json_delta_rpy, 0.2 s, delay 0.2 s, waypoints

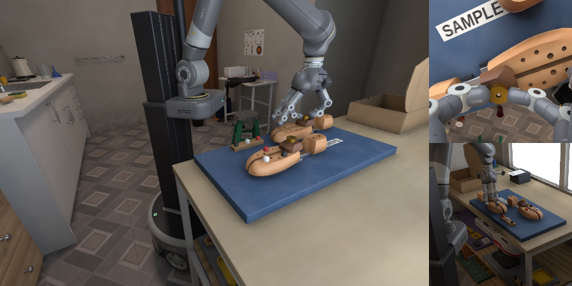R 543 -87 91, 0 0 -100, -92 -40 0, 21, tips 0 -25 157, 30 100 175, 0 19 160, -30 106 172. Base. Camera 498 -854 343, -34 83 -43, 93 36 -5

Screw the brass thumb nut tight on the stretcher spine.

{"arm": {"position": {"x": 0.7, "y": 1.8, "z": -0.2}, "rotation": {"roll": 0.1, "pitch": 0.1, "yaw": -36.6}, "grip": 0.04, "thumb": {"thumb_x": 0.0, "thumb_y": 3.3, "thumb_z": -1.8}, "index": {"index_x": 0.0, "index_y": -0.3, "index_z": 0.1}, "middle": {"middle_x": 0.0, "middle_y": -7.6, "middle_z": -3.3}, "ring": {"ring_x": 0.0, "ring_y": 2.2, "ring_z": -1.5}}, "base": {"forward": 0.4, "left": 0.0, "turn_left": 0.0}}
